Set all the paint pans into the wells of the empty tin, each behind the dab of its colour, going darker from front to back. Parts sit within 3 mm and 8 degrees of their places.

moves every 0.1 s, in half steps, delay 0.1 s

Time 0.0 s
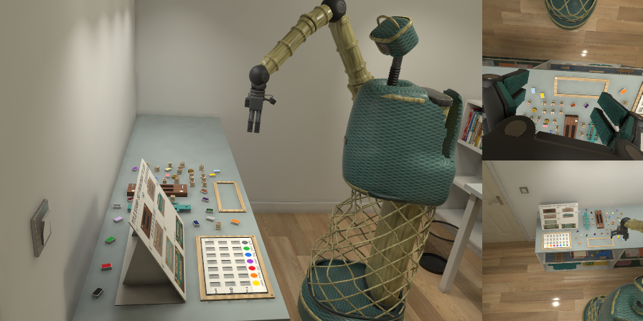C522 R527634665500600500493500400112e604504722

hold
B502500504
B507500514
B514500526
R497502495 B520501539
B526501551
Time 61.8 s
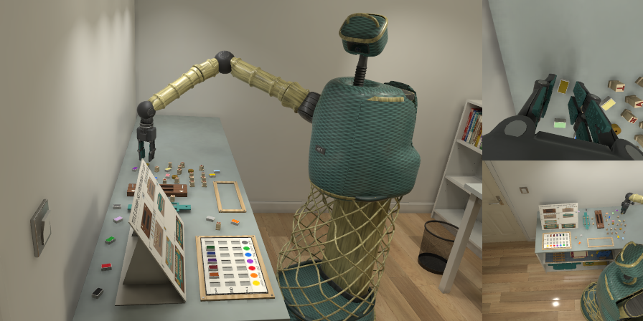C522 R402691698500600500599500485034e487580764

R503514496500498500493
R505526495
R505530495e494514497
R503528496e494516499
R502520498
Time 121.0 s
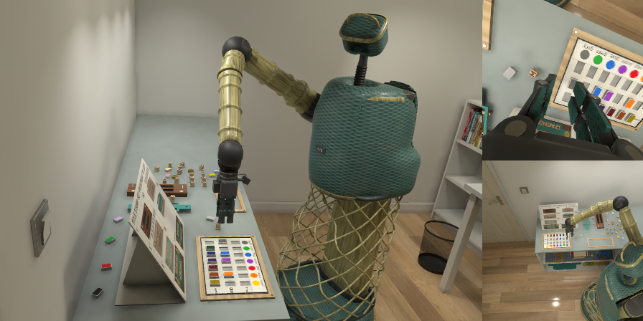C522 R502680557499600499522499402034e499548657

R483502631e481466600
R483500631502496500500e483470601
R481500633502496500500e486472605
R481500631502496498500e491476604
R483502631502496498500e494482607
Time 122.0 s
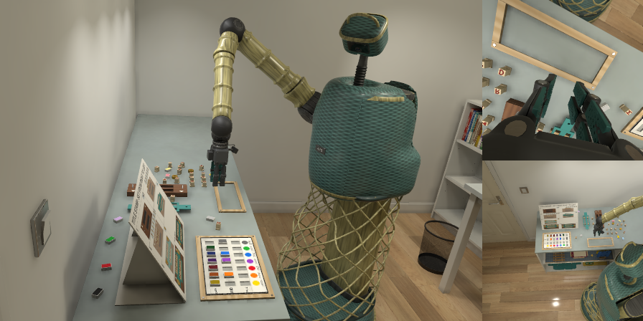C522 R492680626500600499528499404034e495537711

R482500627502496500500e520504622
R485500625504496501500e524508621
R486504617e530512613
R486506609502498500500e533514604
R485510599502496500500e530516591
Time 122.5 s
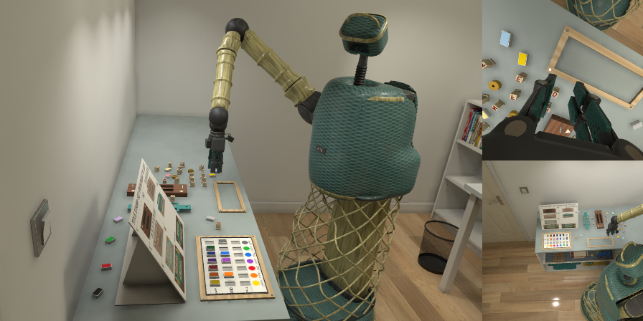C522 R487680660500600499531499405034e500539746

R487516589e524518576
R489522571e518520554
R490528553e508518534
R494530533e498514512
R497528518502498500500e491510496
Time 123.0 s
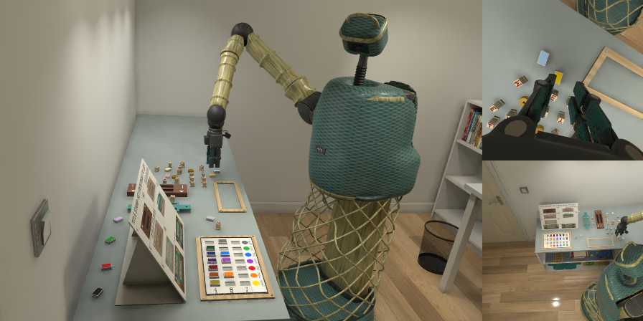C522 R484685681500600499533499406034e506545766

R499524508e487510492
R500516502502500500500e489506492
R502510500
R500504498
R500500498
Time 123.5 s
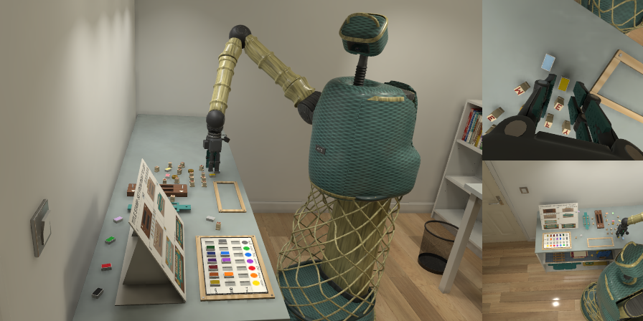C522 R483691684500600500534500406034e504547765

hold
hold
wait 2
R504512499500502500493
R506526499500506500500
R504534501
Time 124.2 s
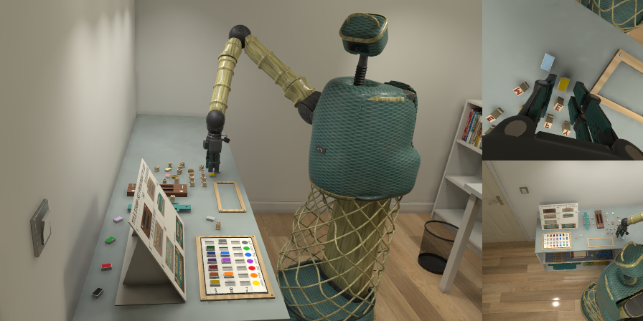C522 R484692684500600500533500406030e503547764

R502530500500502500500e484516489
R502520500
R502510500
hold
R500500498
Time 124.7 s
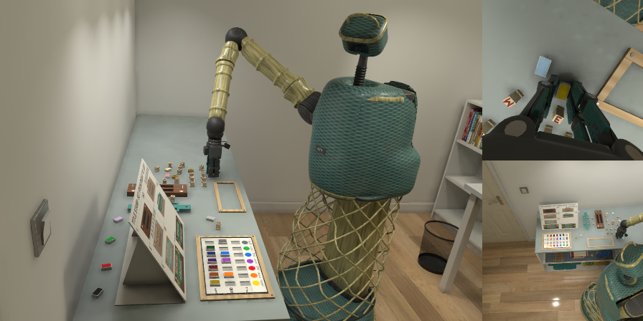C522 R484699684500600500531500405027e500550761

R500500498500500500473
R500500500
hold
hold
hold
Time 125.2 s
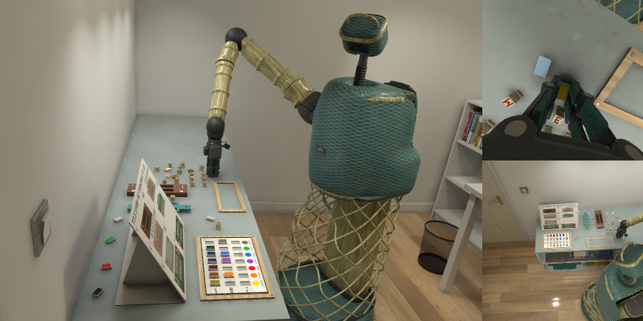C522 R484699684500600500531500405018e499550761

hold
R500492498
R502482498
R502470498
R501458494e521482516
R504448478e519478508
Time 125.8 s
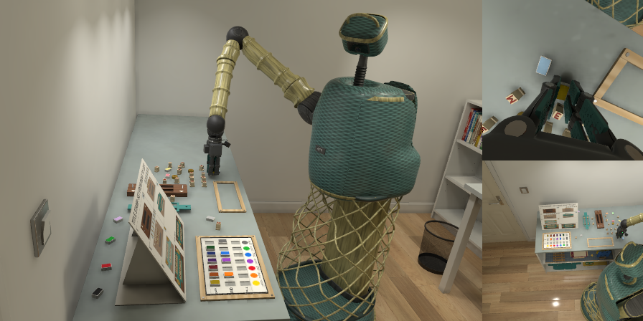C522 R484695684500600500531500405018e502548762

R505444460500502500500e512472488
R509448432e498468457
R512456407500502500500e485470428
R512472390e474476401
R514488381498502498500e466484388
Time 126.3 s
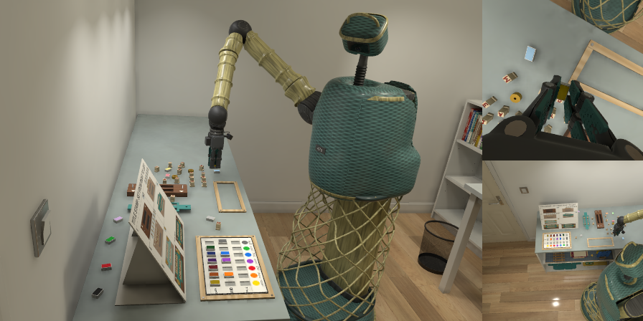C522 R486682669499600500530501404018e503540754

R517496375498504500500e466490380
R518498371498504500500e470494376
R519500369e477498376
R517500369498502500500e482504381
R516500371498504500500e487508386
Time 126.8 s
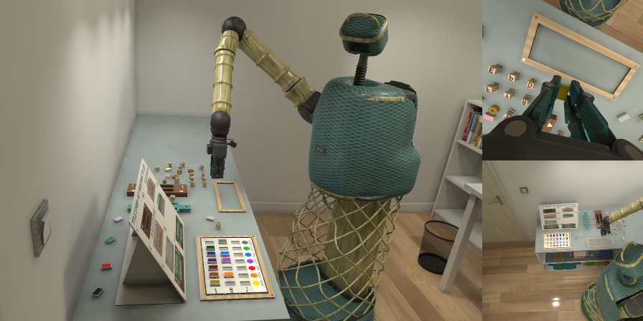C522 R491680636500600501527501404018e496536719

R516500371e493512387
R517500369498502500500e496516389
R519500369498504500500e500518392
R517500369e504520393
R516502371498502502500e507524396
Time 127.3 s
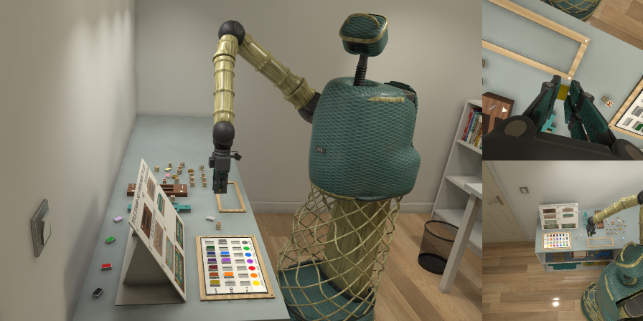C522 R496680600501600501524501403018e494540687

R516502371498504502500e509530400
R517500369e512532403
R517500369498502500500e516534403
R517500369498504500500e520538404
R514500370e524542405
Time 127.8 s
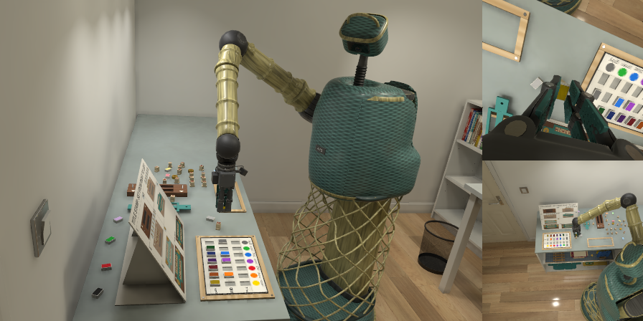C522 R501680565501600501522501402018e497548659

R514500370498502502500e528544406
R517500369498502502500e530550406
R514502370498504502500e534554407
R513502374e539556410
R513502378498502502500e543560412
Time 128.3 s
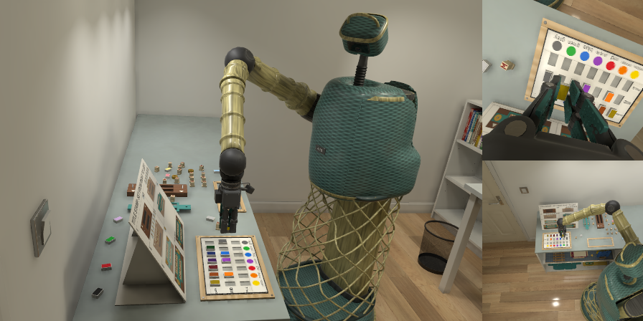C522 R506680529501600501519501402018e505561633

R513506386498502502500e544564417
R512512394498502502500e547566421
R510522406498504502500e546570427
R509530420e542572437
R505540440
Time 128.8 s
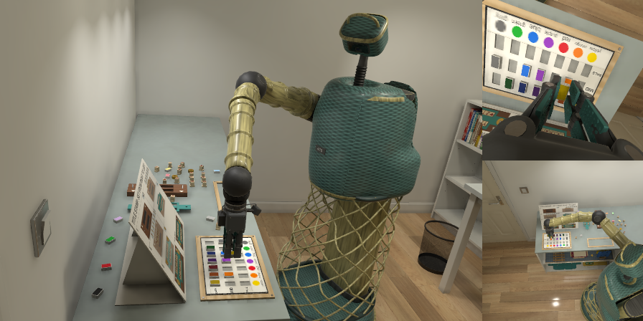C522 R511682499501600501517501401018e518580611

R502544460
R498540479
R498534491
R496524497500502502500
R498516500
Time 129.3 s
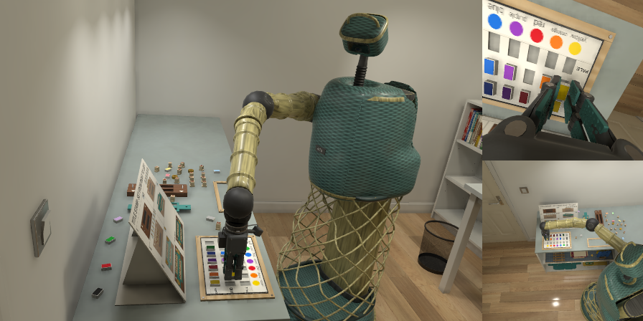C522 R512693489501600500517500401018e525594602

R500510500
R500506500
hold
hold
hold
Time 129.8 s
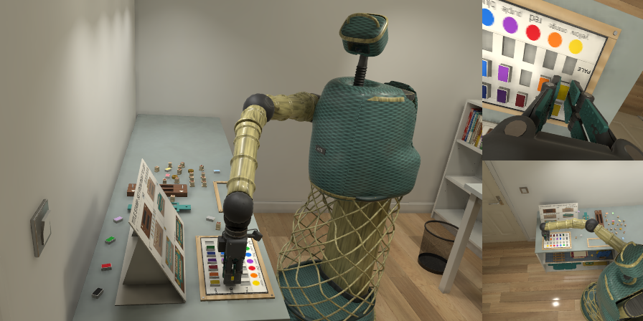C522 R512695489500600500516500401018e525595601

hold
hold
hold
hold
R500500502
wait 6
R500504500
R500508500
R500510500
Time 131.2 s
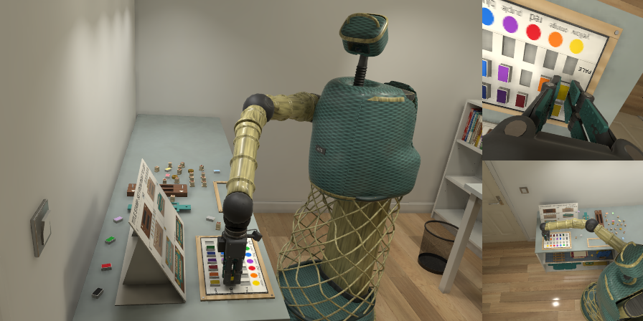C522 R511696489500600500516500401018e525596601

R500508500
R500508500
R500508500
hold
hold
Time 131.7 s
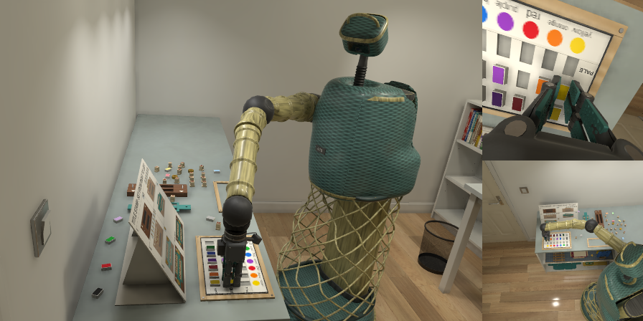C522 R511698489500600500516500401018e525597601

R500502500500500500510
R500502500500500500505
hold
hold
hold
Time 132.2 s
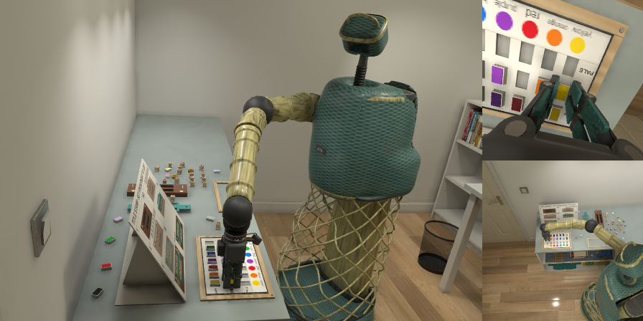C522 R511699489500600500516500401023e525597601

hold
R502490500
R502482500
R500470502e493486507
R499462506500500500511
R494450519500504500500
R493444537500508500500
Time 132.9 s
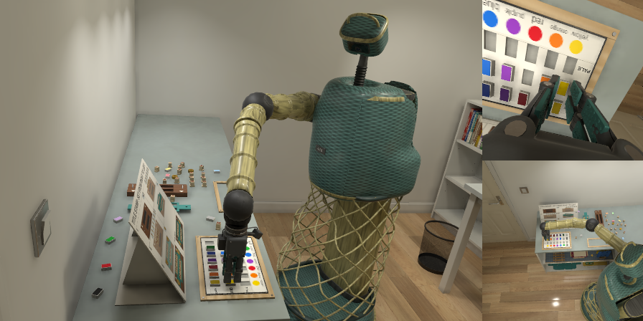C522 R511693490500600500516500401024e524593602

R486446563500512498500
R480456586500514498500e452416570
R474472603500516500500e448420582
R474486615500516498500e449426586
R473494621500518498500e455430587
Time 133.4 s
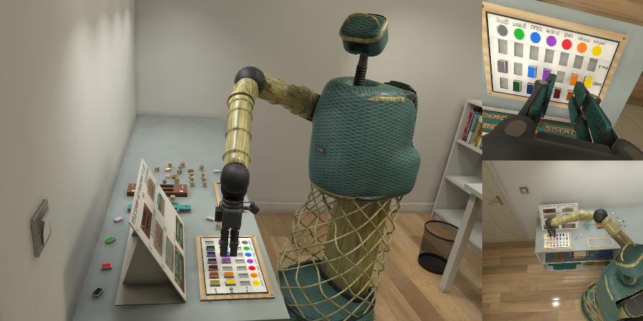C522 R507681508499600499504499400034e514572618

R471496623502518498500e461436586
R472500625502518498500e466444585
R470502625502518498500e470448586
R473500623502518498500e476450585
R474500617502516498500e481454582
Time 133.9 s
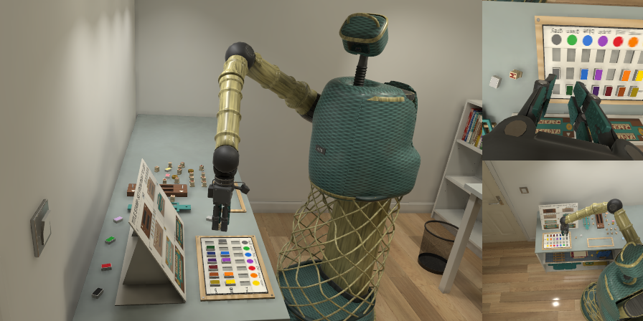C522 R499680541500600499488499401034e504554641

R475502611502516500500e484462576
R476506603502514500500
R479512592502512498500
R481516580502512498500e489484549
R486524564502510500500e487494534
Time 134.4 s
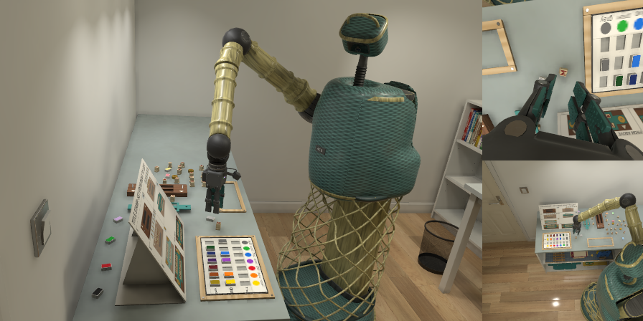C522 R492681571500600499474499403034e500544661

R489528549500508500500e490500519
R492530529e493506505
R497528514502502500500e495512495
R499524504
R500516500
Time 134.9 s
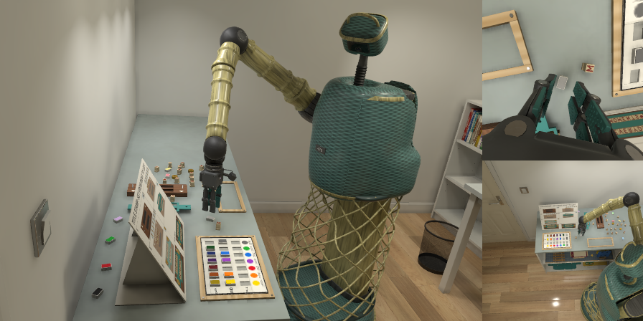C522 R489689582500600500468500405034e497545665

R502508500
R502504500
hold
hold
hold
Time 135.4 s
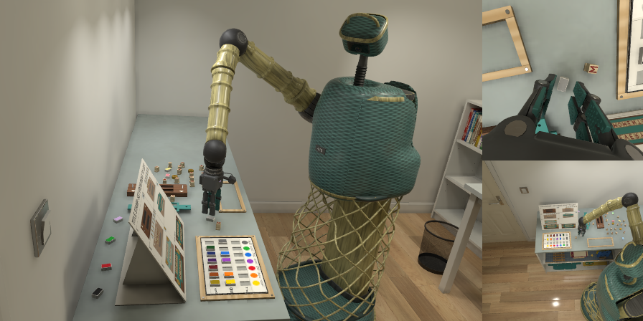C522 R489691582500600500468500405034e497546665

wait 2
R502514500500500500493
R502528498500498500500
R502532498
R500528500
R502520500
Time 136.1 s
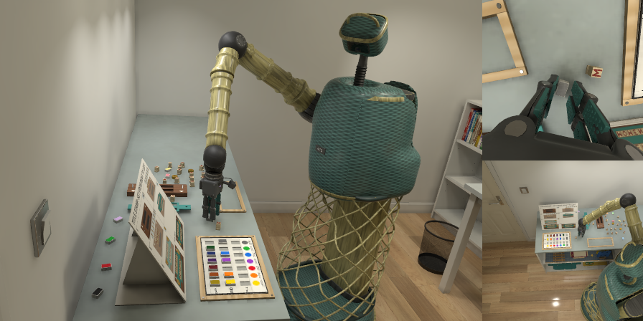C522 R489697582500600500469500405027e496548662

R502512500
hold
hold
R500498500500500500473
hold
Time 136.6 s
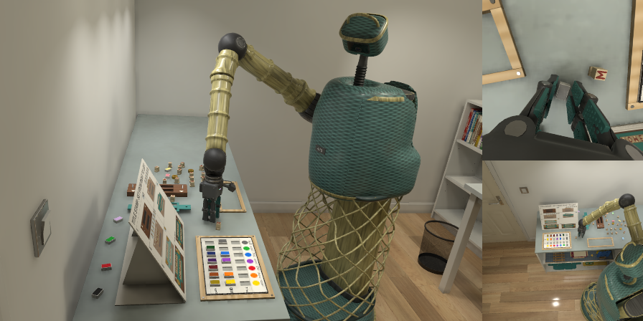C522 R490699582500600500469500405027e496549660

hold
hold
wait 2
R500492498
R500484498e498494512
R502472498e501488518
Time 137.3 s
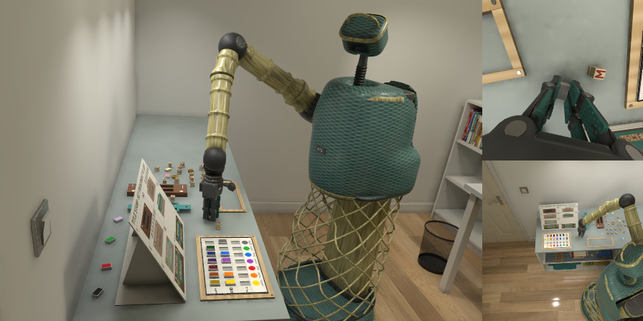C522 R489698582500600500469500405018e496549660

R502464498e505482517
R508450489500494500500e507478518
R517442475500486500500
R529446455500480500500
R541456434500476500500e515496474
